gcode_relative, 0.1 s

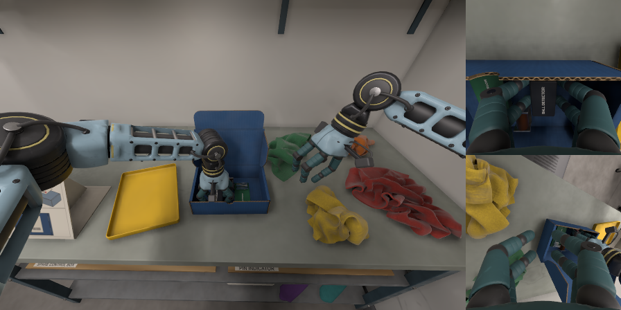R 452 -190 999, -5 35 -94, -30 89 35, 24, tips 18 -20 131, 19 20 131, -19 20 131, -19 -20 131. L 484 53 843, 0 0 -100, -1 100 0, 36, tips 18 26 130, 19 -27 131, -19 -26 131, -19 26 131. Base. Camera 139 -2 1329, 76 0 -65, 0 -100 0

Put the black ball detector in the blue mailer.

T1 G91 G1 X2.6 Y11.9 Z13.1 A-2.2 B-1.9 C8.6 S24.4
T2 G91 G1 X-0.7 Y-0.5 Z19.1 A0.0 B0.0 C0.0 S42.9
T2 M100 (thumb) 0.0 1.7 0.3
T2 M100 (index) 0.0 -1.8 0.2
T2 M100 (middle) 0.0 -1.7 0.2
T2 M100 (ring) 0.0 1.8 0.2
